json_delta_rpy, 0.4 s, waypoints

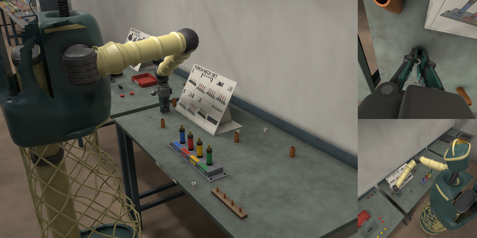R 552 344 21, 0 0 -100, 5 -100 0, 12. Base. Camera -44 -1700 957, 29 86 -43, 94 -34 -5

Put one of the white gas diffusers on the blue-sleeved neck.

{"arm": {"position": {"x": 0.2, "y": 0.0, "z": 7.7}, "rotation": {"roll": 0.0, "pitch": -0.1, "yaw": 0.0}, "grip": 0.07}}
